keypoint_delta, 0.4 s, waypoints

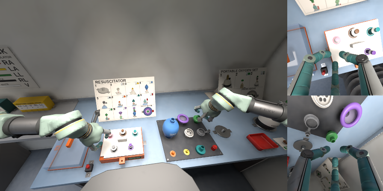R 358 471 413, 15 87 48, -19 -45 87, 31, tips 0 -24 147, 20 12 146, -20 12 147. L -210 493 261, 8 95 31, 91 -19 35, 26, tips 0 21 146, 18 -10 147, -18 -11 146. Base. Camera 617, 0 63 77, 100 0 0

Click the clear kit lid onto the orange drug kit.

R500500500500502496499498504t500500500i500500500m501500500 L332507504496497506489488530t500500500i499500500m500500500 B500500500
